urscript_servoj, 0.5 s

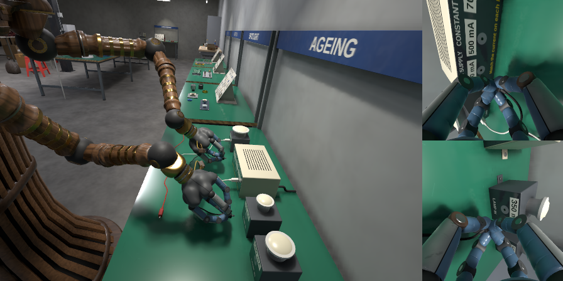R joints -72 38 98 124 157 66 -158, 692 -349 70, 68 -31 -66, 14 -84 53, 5, tips 0 -17 176, 6 -4 171, -2 8 172, -17 4 177. L joints 18 92 -123 105 -155 63 -24, 785 -24 70, 75 -10 -65, -55 -64 -53, 5, tips 0 17 177, 6 4 171, -3 -7 172, -17 -4 177. Torso joints 294. Camera 468 -770 586, 29 83 -48, 95 -29 8
servoj([-1.2558, 0.6706, 1.7187, 2.1707, 2.7391, 1.1555, -2.7580]) # right
rq_move(248) # right
set_thumb([0.000, -0.017, 0.176]) # right
set_index([0.006, -0.004, 0.171]) # right
set_middle([-0.002, 0.008, 0.172]) # right
set_ring([-0.017, 0.004, 0.177]) # right
servoj([0.3180, 1.6037, -2.1489, 1.8264, -2.6966, 1.0973, -0.4209]) # left
rq_move(248) # left
set_thumb([0.000, 0.017, 0.177]) # left
set_index([0.006, 0.004, 0.171]) # left
set_middle([-0.003, -0.007, 0.172]) # left
set_ring([-0.017, -0.004, 0.177]) # left
set_torso([0.294])

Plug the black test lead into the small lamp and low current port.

servoj([-1.1931, 0.5927, 1.6222, 2.1094, 2.7641, 1.1659, -2.6921]) # right
rq_move(255) # right
set_thumb([0.001, 0.002, 0.164]) # right
set_index([-0.004, 0.000, 0.164]) # right
set_middle([0.000, -0.004, 0.164]) # right
set_ring([0.001, -0.011, 0.165]) # right
servoj([0.2955, 1.5962, -2.1473, 1.7512, -2.6797, 1.0444, -0.4518]) # left
rq_move(255) # left
set_thumb([0.001, -0.002, 0.165]) # left
set_index([-0.004, 0.000, 0.164]) # left
set_middle([0.000, 0.005, 0.164]) # left
set_ring([0.003, 0.011, 0.164]) # left
set_torso([0.293])
